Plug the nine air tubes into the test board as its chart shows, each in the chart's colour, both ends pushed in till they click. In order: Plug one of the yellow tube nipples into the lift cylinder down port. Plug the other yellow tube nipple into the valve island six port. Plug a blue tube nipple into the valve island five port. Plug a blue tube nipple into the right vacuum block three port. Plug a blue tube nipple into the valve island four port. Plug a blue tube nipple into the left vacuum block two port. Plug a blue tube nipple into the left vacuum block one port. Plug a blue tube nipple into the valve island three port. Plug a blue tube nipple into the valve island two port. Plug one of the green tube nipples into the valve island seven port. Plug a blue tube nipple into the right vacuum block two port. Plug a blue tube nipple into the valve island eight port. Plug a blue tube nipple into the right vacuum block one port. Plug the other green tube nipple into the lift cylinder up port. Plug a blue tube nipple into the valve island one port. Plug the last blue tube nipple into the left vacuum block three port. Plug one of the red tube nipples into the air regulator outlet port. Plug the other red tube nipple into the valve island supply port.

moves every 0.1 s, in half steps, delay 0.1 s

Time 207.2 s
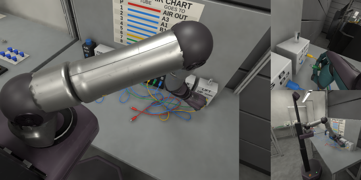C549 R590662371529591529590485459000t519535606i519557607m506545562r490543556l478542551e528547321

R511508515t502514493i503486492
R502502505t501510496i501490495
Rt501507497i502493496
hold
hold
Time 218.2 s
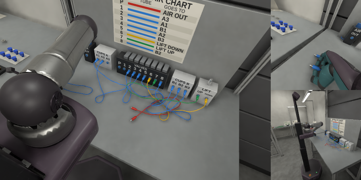C549 R372677402462592509523500597004t518532606i519559607m506543574r490540566l479539559e455577388

Rt499501499i500498499
Rt500508496i501493495m500500498r500500498l500500498
Rt501514493i502487492m500500497r500500497
Rt501515493i502487493m500500497l501500497
Ri501486493m500500497r500500497
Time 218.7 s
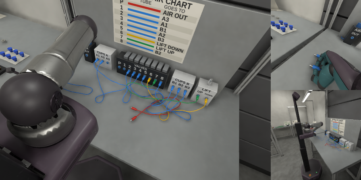C549 R372677402462592509523500597000t519535605i523557607m506543571r490540564l479539557e455577388

Rt501515493i499485492m500500497r500500497l501501497
Rm500500497r500500497
Rm500500497r500500497l500500498
Ri503486492m500500497r500500497l500500498
hold
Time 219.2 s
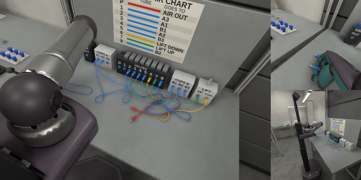C549 R372677402462592509523500597000t518535605i519556606m507544566r490540559l479540553e455577388

R503504497m500500497r500501498l500501498
R503498497
R508478496e511486500
R513452499500504500500m500501499r499501499l500501499e520472499
R528418500504514500500t502513493i503488493
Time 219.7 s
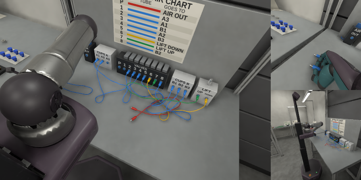C549 R373673402462592509524500597000t518535605i519556607m507544563r490541557l478541551e456576388

R546400502507526498500t501509496i501492496m500501499r500501499l500501499
R571404503508536496500t501506497i501494497m500501499r500501499
R592422507508542496500t501507496i502493496
R606444508508546495500t501509496i502490495r500502499e547470490
R610462509510548495500t501511494i502489493e547488490
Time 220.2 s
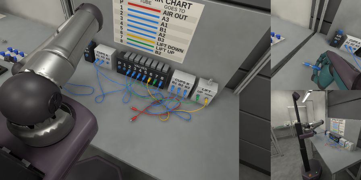C549 R386659404467592521544495590001t518535605i519557608m507545562r490542556l478542551e464565386

R610476509510550495500t501513493i502487492
R608486509509550493500t502514492i503486491
R604492507509550493500t502515492
R602496506507548492500t502516492i503484491
R600496508507548492500e529514492
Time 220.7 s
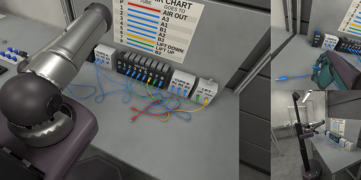C549 R407655407480591536570488570001t518535605i519556607m507545562r490543555l478542551e471565385

R598498507507548492500t502514493i503486492e529516492
R595496508506548489500t501512494i502488493e529518492
R595498508506550489500t501511495i502490494e526512493
R595496508506550489500t501509496i502491495e510494495
R596498506504550489500t501508497i500492496e498466499
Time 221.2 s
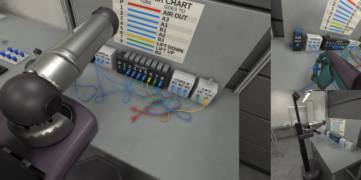C549 R429655409501590543589480540001t518535606i519556608m507545562r490543555l478542551e477567383

R595496508504548489500e485450501
R595496508504548491500t501510495i501491494e478440500
R597496509502548490500t501512494i502489493e484450498
R599494509502548490500t502513493i503488492e489454496
R602496508500550489500t502515492i503487492e505472493
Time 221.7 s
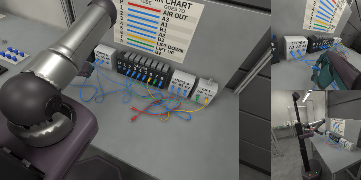C549 R448655411521589541596473509001t518535606i519556608m507545562r490543555l478542551e474558383

R605496510500550489500t502514493i503488492
R609498511500550489500t501512494i502489493
R615500513500548489500t501507497i502493496e525496490
R621506513498548489500e515494493
R624516517498546489500t501508496i496492495
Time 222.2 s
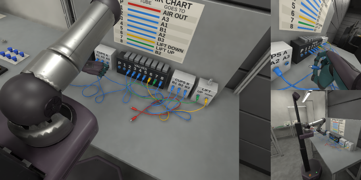C549 R468655413537587532593467481001t518534606i521556608m507545562r490543555l478542551e478555381

R616532520497542490500i499492495
R604546524498534493500
R579546528500522496500
R555534529t501509496
R530518522t502511495i502490495
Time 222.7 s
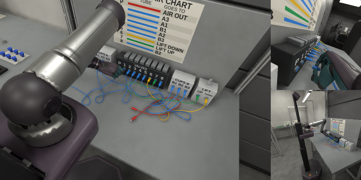C549 R488662419548585522585462462002t518534606i519556608m507545562r490543555l478542551e482561381

Rt501508496i501493496
R506502502500500500500
hold
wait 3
R503498503499498502500
R505498508497496501500
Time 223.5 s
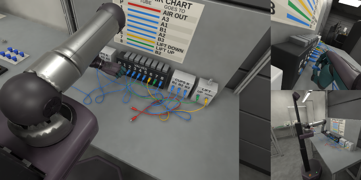C549 R489663420548585521585462462002t518534606i518556608m507545562r490543555l478542551e482562381

R506496513
R508498514
R507498515
R507498515
R507498515
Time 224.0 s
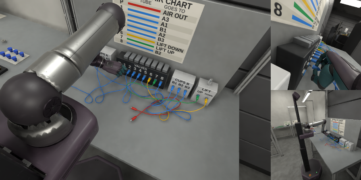C549 R491663423547586521585462464002t518534606i518557608m507545562r490543555l478542551e481562381

R506498517
R507500520t501509496i502491495
R507500520t501510495i502490494m500500501
R507500520t502512494i502488493
R506498519t503513493i503487492
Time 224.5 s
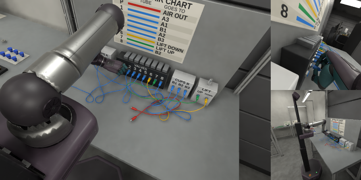C549 R491663425547586521585462464001t517535605i520557608m506545563r490543555l478542551e481563381

R504498517t503514493i501484490
Rt504515492i499482487
Rt505515493i503482488
hold
R502498507i503483489
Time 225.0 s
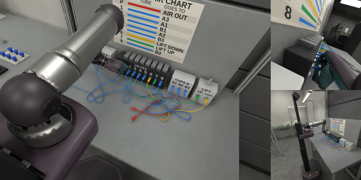C549 R492663427547586521585462464000t516536605i519558608m506545563r490543555l478542551e480564381

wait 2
R501498503t503507497i501491495
R498498499t499500500i500499500
R497498497t500497501i499502500
R496498492t500496501i500503500
Rt500491501i499508499m500499503r500499502l500499501
R496496492t501493501i499508499m500499506r500496504l501497503
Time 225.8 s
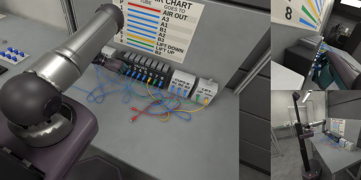C549 R491663427547586521585462464006t516533606i518561609m506545563r490543555l478542551e480563381

R488478487r500499505l500499504
R473460481499498502500i499501499m500500506r500499503l500499503
R445444475501488503500t501500500i500499500m500499505r500500506l500500506
R419442472502474505500m500499505
R397454472504462508500r500499505e484448496
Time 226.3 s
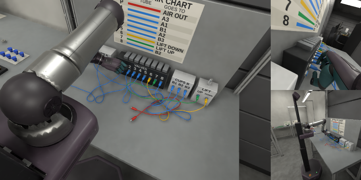C549 R484656424545586524587463468014t517527606i517567608m506543573r490541564l478539558e480556381

R390468476503454510500
R390484480502452511500
R393494483502452511500
R399502485502452511500
R402506487500450511500
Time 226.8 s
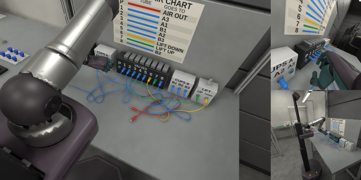C549 R462653421529588537595470497013t517527606i517567608m506543574r490540566l478540559e475550381

R406506488500450511500
R410506490498450512500
R412508490498450512500
R414508491498450512500e484496503
R414508491498450510500e486498503
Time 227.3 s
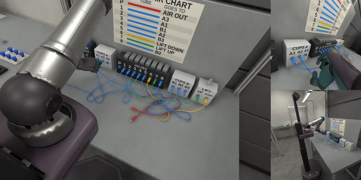C549 R443655419509590543593477529013t517527606i517567608m506543574r490540566l478540559e469548382

R414508489496450511500
R414508489496450511500
R414506491494450511500
R414506491495452509500
R412506490495452509500
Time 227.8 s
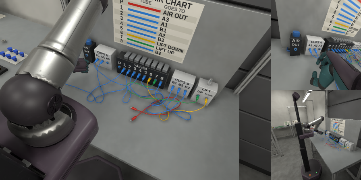C549 R427656418491591540581484556013t517527606i517567608m506543574r490540566l478540559e466547383

R412508490495450509500
R409510491493450508500
R407510491493450508500
R403512491491450507500e485506505
R399516490491450507500
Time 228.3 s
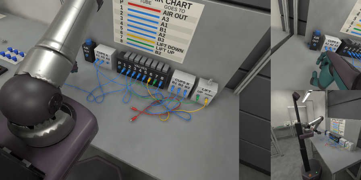C549 R409658417474592530559490580013t517527606i517567608m506543574r490540566l478540559e462547383

R393522490491450507500
R389530488491452507500
R391540489492456505500
R406548488492464504500
R427548490495476502500
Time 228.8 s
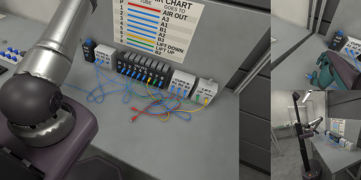C549 R387664415464592514531498595013t517527606i517567608m506543574r490540566l478540559e455552386

R456536492497486501500
hold
hold
hold
hold
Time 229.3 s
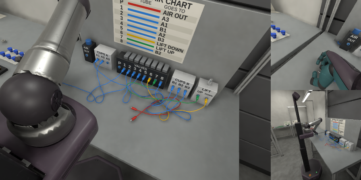C549 R380670414462592509523500597013t517527606i517567608m506543574r490540566l478540559e452556387

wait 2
R501478498
R503458497e509468493
R522438491500502500500e526448486
R544438485500504500500
R569472481500510500500
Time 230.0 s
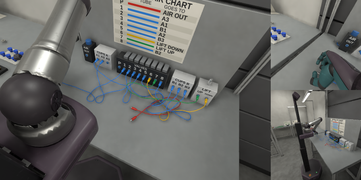C549 R381664413462592509523500597013t517527606i517567608m506543574r490540566l478540559e455550385

R579514478500516500500
R568548479500516500500
R549558482
R528544489500506500500
hold
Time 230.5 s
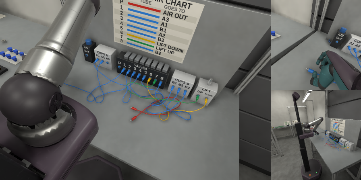C549 R394669410463592512531500595013t517527606i517567608m506543574r490540566l478540559e461554385

hold
hold
hold
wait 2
R491506501
R482516504
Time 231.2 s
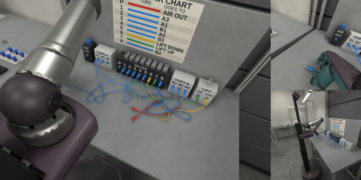C549 R394670410463592512532500595013t517527606i517567608m506543574r490540566l478540559e461555386

R474528505
R474536505
R482536504
R489532500
hold
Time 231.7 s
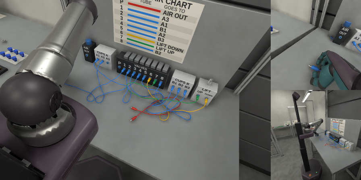C549 R390676411463592512532500595013t517527606i517567608m506543574r490540566l478540559e457561387

hold
R501508496
hold
Rt500499501
hold
Rt500504502i500496501
Rt500504501
Ri500496501
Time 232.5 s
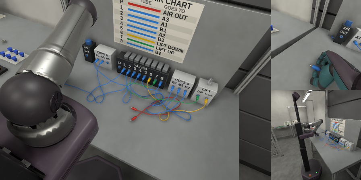C549 R390677411463592512532500595011t518528606i518565607m506543574r490540566l478540559e456562387

R501508498i500495500
Rt499502501
Rt499502501i500496501
Rt499497501i500496501
R501506496i500496501
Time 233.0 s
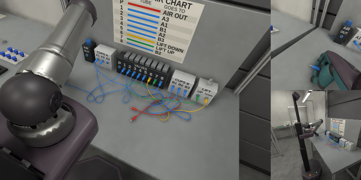C549 R390677411463592513532500595005t518532606i518560607m507543574r490540566l478540559e456562387

Ri500496501
Ri500496501
Ri500496501
Rt499502500i500498499
Rt500509497i501494496m500500498r500500498l501500498
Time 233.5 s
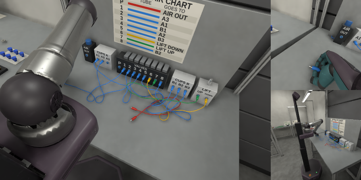C549 R390677412463592513532500595005t518529606i519554608m507543574r490540566l478540559e456562387

Rt501515494i503489492m500500497r500500497
Rt501515493i503487491m500500497l501500497
Rt501515493i503484491m500500497r500500497
Rt501514493m500500497r500500497l500500498
Rm500500497l500500498
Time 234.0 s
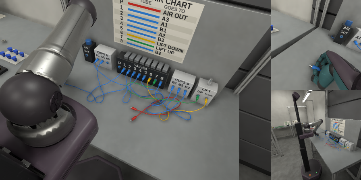C549 R390677411463592513532500595000t519534606i519555607m507543570r491540562l479540556e456562387

Rm500500497r500500497l500500498
hold
Rm500500497r500500497l500501498
R501504498
R501498498m500500497r499501498l500501498e511502500
R505478498e514484497
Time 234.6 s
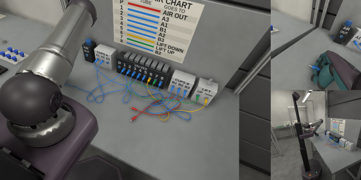C549 R390677411463592513532500595000t519534606i519555608m507543565r491540558l479541552e456562387

R511454500499504502500
R521428501497516501500t501512492i503485490m500501499r500501499l500501499
R531414503495528502500t500508495i502489493m500501499
R545418504492540504500t500505497i502491495m500501499r500501499l500501499
R555428508492546505500t500506496m500501499r500502499
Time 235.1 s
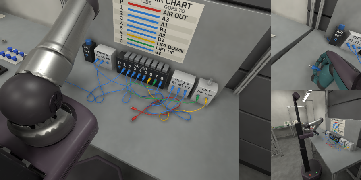C549 R394665412464592515543502590001t518534606i519555608m507544563r490541556l478542551e460552385

R563446509489548507500t500507495i502489493
R569460509491548507500t500510494i500487492
R569470509491548507500t500505496i499491494
R571478510492548505500i501491495e540486485
R569482509491548507500
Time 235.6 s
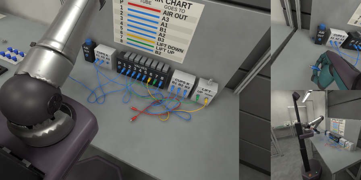C549 R406657415465591521569510572002t518534606i519555608m507545562r490543556l478542551e467544381

R567488510493548508500
R567490510495548509500
R565492509495548509500
R565494509495548509500
R567496508495548509500
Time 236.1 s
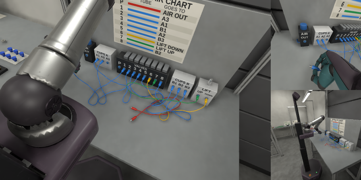C549 R419655417468591527587518545002t518534606i519555608m507545562r490543556l478542551e475543379

R567498508496548509500
R567498508496548509500
R565496509498548512500
R567496510498548512500e545506483
R569498511498548510500e545510483
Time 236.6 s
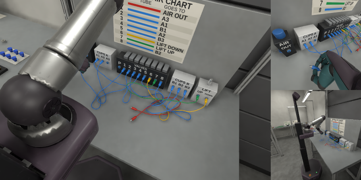C549 R432655420471589535596525515002t518534606i519555608m507545562r490543556l478542551e482543376

R570500512498548510500
R572500512500548511500
R573502515502548511500
R579506517502548511500
R582514520503548510500
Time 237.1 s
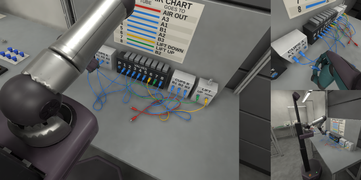C549 R448655424479587545592533480002t518534606i519555608m507545562r490543556l478542551e490545372

R579530528503544510500
R569546532504538508500
R554546538502526505500
R537536538
R524520528
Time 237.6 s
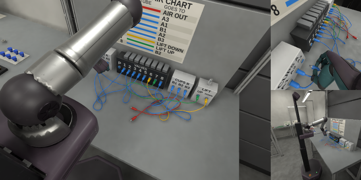C549 R460662430484586549585537463002t518534606i519555608m507545562r490543556l478542551e495552372

hold
hold
hold
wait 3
R502498501494502504500
R503496503489502507500
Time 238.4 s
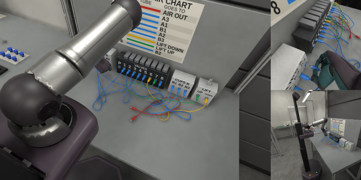C549 R461664432485586550585537462002t518534606i519555608m507545562r490543556l478542551e495553372

R504496506
R504496506
R504498506
R505498510
R506498513
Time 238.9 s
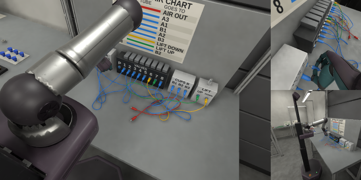C549 R462663434483587545584537460002t518534606i519555608m507545562r490543556l478542551e495554372

R505498515
R507498515
R506498517
R507498520i502490494
R507498520t500507496i502489493
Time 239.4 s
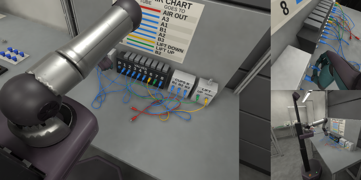C549 R463663437483588545584537460001t518534606i519555608m507545562r490543556l478542551e494555372

R507496520t501509495i503487492
R507496522t502510494i502485490
Rt503511494i501483489
Rt504513493i504482488
R502498511500500500500
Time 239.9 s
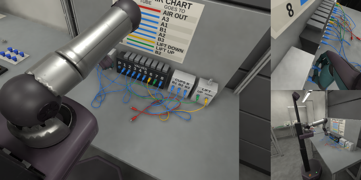C549 R463663439483588545583537459001t516535605i519556608m507545562r490543556l478542551e494556373

Ri504483489
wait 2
R500498504t504510496i503487492
R497498501t501503499i501495498
R496498499t500499500i500501500
R497498497t500496501i500503500
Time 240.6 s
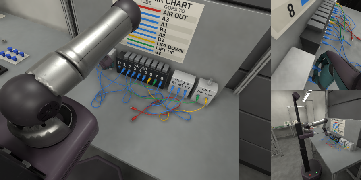C549 R463663439483588545583537459002t516535606i518557609m507545562r490543556l478542551e494555373

R497498497t500494501i500504500
R498494493t500490500i499511499m500499505r500500503l500498503
R501478481t501495501i498511499m500498507r500499503l501497505
R506460468500498500500t502498500i499507499m500499508r500498507l501498506e521470478
R514448452501486498500i499500500m500500506r500499503
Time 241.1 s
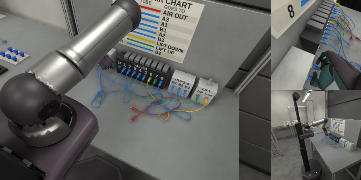C549 R463661437483588545584537460016t516526607i517569607m507543569r490541560l479539555e495553372

R523448440500470496500i500498500m500500505r500500502l500500504
R531460435500458494500t500501500r500500502l500500502
R534470434498452493500i500499500l500500502
R537482437498452493500
R535488441498452493500r500500502
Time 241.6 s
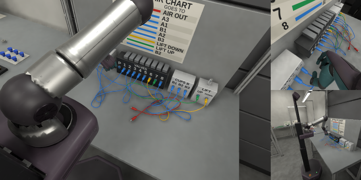C549 R468653425476588540592534481013t517527606i517567608m507543574r490541563l478539559e503542362

R534494442500452494500
R532496444500450494500r500500502
R533500446502450494500r500499501e536476445
R532500448502450494500e536480443
R532502450503450493500
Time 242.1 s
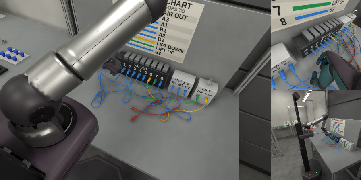C549 R475653414467590530594529516013t517527606i517567608m507543574r490540566l478540559e509536351

R531502452503450493500
R528504453503450493500
R530504456504450495500
R528504455504450495500
R530506456504452495500
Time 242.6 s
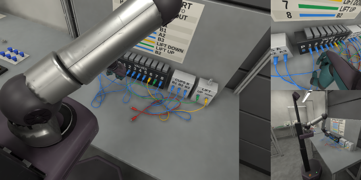C549 R480654406463591520586525545013t517527606i517567608m507543574r490540566l478540559e515533340

R528506455504452495500
R529506457506452496500
R527504457506450496500
R527504457506450496500
R527504457506450496500
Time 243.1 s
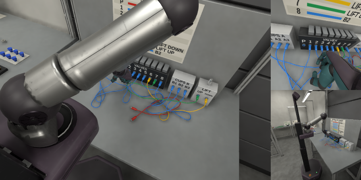C549 R486655396461591510565520574013t517527606i517567608m507543574r490540566l478540559e520532329

R526504459508450496500
R528506459507450498500
R529506457507450498500
R527506457507450498500
R527506457507452498500
